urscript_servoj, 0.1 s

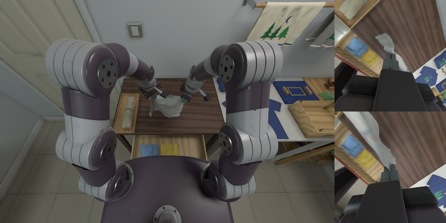R joints -10 22 10 109 13 30 -63, 459 -97 1050, 15 14 -98, 88 -48 7, 6. L joints -16 19 6 113 -2 26 60, 463 74 1080, 27 -6 -96, 64 -74 22, 2. Torso joints 771. Base. Head 0 57. Camera 12 0 1633, 54 0 -84, 0 -100 0
servoj([-0.1683, 0.3816, 0.1716, 1.9082, 0.2212, 0.5169, -1.0917]) # right
rq_move(240) # right
servoj([-0.2868, 0.3278, 0.1097, 1.9733, -0.0376, 0.4520, 1.0480]) # left
rq_move(250) # left
set_torso([0.771])
set_base([0.000, 0.000, 0.0000])
set_head([0.0016, 1.0008])

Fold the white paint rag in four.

servoj([-0.1678, 0.3680, 0.1713, 1.9074, 0.2207, 0.5497, -1.2295]) # right
rq_move(254) # right
servoj([-0.2812, 0.3255, 0.1137, 1.9800, -0.0170, 0.4622, 1.0890]) # left
rq_move(255) # left
